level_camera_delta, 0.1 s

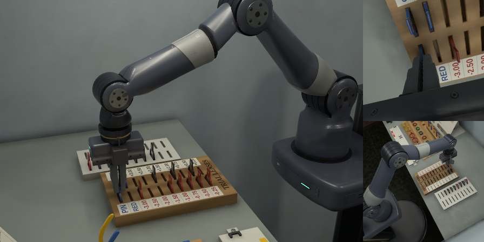R -139 547 857, 0 100 0, 95 0 32, 3. Camera 609, 0 41 91, 100 0 0

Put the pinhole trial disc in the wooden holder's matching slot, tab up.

R500500500500500500509
